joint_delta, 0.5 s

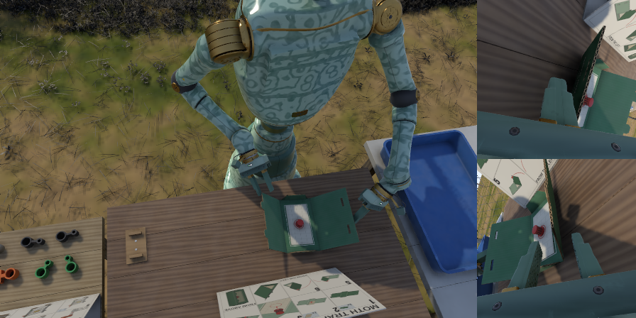R joints -28 24 -27 113 -49 -27 -60, 318 -167 873, 88 18 -43, -16 -75 -64, 40. L joints 34 28 -51 72 91 -48 -153, 511 107 864, 32 -65 -69, -7 -74 67, 0. Torso joints 449. Base. Camera 723 -454 1972, -44 19 -88, 30 95 5

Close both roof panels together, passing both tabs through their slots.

R565472495428505525509491 L500500500500500500499500 B500500500
